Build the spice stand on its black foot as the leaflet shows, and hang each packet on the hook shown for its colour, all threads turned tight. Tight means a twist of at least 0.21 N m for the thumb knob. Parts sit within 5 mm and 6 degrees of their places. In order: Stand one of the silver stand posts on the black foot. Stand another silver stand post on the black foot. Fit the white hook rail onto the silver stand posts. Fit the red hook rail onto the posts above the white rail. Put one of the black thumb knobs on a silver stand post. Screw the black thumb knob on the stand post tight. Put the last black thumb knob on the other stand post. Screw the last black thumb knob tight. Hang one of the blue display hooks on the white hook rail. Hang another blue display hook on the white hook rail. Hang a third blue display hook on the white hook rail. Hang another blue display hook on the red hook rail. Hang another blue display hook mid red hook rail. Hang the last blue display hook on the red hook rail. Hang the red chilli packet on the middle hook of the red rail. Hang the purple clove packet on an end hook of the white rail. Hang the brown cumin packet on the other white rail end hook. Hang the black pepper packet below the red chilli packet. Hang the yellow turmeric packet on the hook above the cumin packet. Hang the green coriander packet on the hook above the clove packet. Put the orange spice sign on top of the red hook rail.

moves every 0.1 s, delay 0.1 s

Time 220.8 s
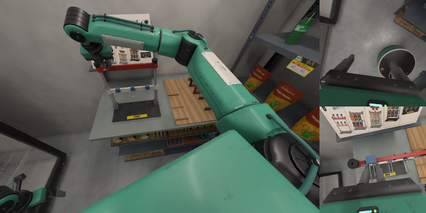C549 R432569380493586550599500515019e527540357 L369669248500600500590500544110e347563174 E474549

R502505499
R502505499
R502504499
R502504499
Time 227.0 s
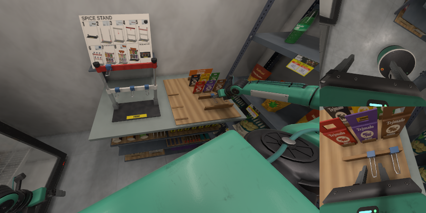C549 R607641400492585552599500516034e647553295 L368669249500600499590500544110e346563174 E474549

hold
hold
hold
R498498499
hold
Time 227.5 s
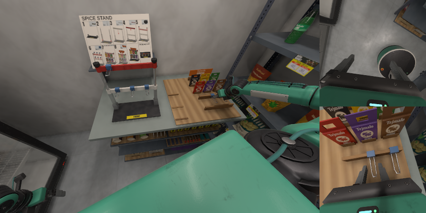C549 R607641400492585553599500515034e647553295 L368669249500600499590500544110e346563174 E474549

R498498499
hold
R500499499
hold
R501502501
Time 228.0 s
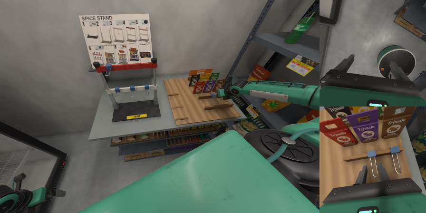C549 R606641400492585553599500515034e647553295 L368669249500600499590500544110e346563174 E474549

R500509506501500500500
R499515510
R499517512
R500516511501500499500
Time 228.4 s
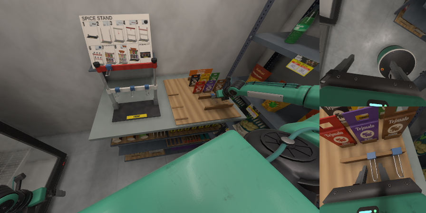C549 R606646404492584553599500516034e646555300 L368669249500600499590500544110e346563174 E474549

R500513508
R500509504
R500503502
hold
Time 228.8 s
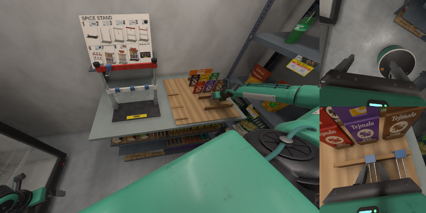C549 R606651406493584554599499516034e644556304 L368669249500600499590500544110e346563174 E474549

hold
R500499499500500500466
hold
hold
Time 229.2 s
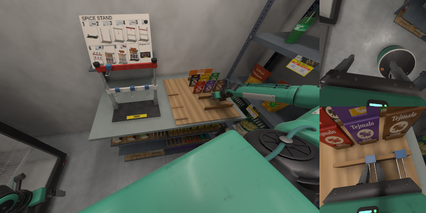C549 R606651406493584554599499516019e644556304 L368669249500600499590500544110e346563174 E474549

hold
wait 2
R500491499
R500482498
R500475498
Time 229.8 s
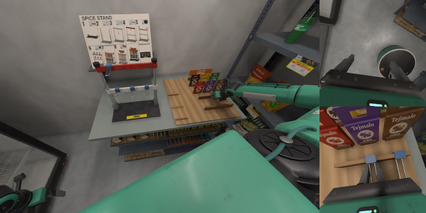C549 R606647406493584554599499516019e645556302 L368669249500600499590500544110e346563174 E474549

R500473497
R498466497e506497487
R494460495e506499486
R480460492500499500500
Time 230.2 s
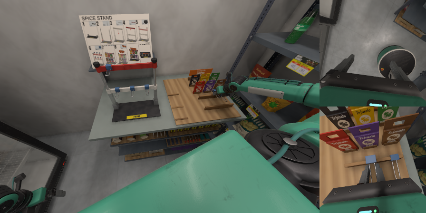C549 R605634405493584554599499515019e647554297 L368669249500600499590500544110e346563174 E474549

R466464488
R456469486
R453471485499500500500
R452472485
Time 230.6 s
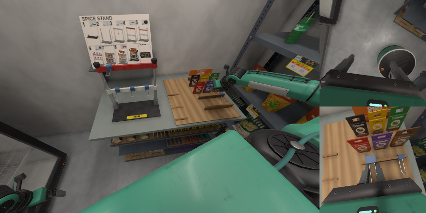C549 R589621400493584553599499516019e647554297 L368669249500600499590500544110e346563174 E474549

R452472485
R453472485
R453472485
R453472485499500500500
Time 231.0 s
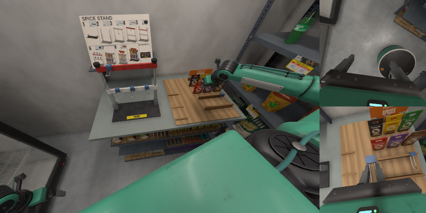C549 R571611395493584553599499516019e645555302 L368669249500600499590500544110e346563174 E474549

R453472485
R453472485
R453473485
R453472486e474498538 Le499500501
